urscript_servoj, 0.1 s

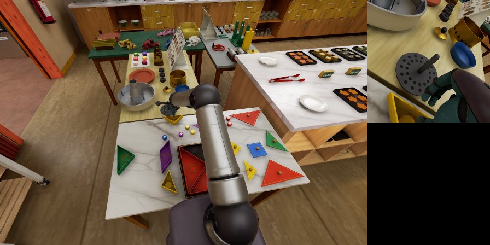R joints -2 67 11 64 -42 20 40, 750 98 64, -5 0 -100, 100 -2 -5, 23, tips 14 28 125, 23 66 125, 6 66 125, -10 40 66, -22 39 59. Torso joints 724. Base. Camera 20 142 825, 64 -10 -76, -16 -99 0
servoj([-0.0380, 1.1632, 0.1988, 1.1091, -0.7275, 0.3450, 0.7047])
rq_move(194)
set_thumb([0.014, 0.028, 0.125])
set_index([0.023, 0.066, 0.125])
set_middle([0.006, 0.066, 0.125])
set_ring([-0.010, 0.040, 0.066])
set_little([-0.022, 0.039, 0.059])
set_torso([0.724])
set_base([0.000, 0.000, 0.0000])

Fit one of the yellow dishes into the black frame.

servoj([-0.0417, 1.1746, 0.1920, 1.1048, -0.7287, 0.3367, 0.7095])
rq_move(198)
set_thumb([0.015, 0.031, 0.125])
set_index([0.023, 0.063, 0.125])
set_middle([0.006, 0.063, 0.125])
set_little([-0.021, 0.039, 0.059])
set_base([0.000, 0.000, -0.0001])
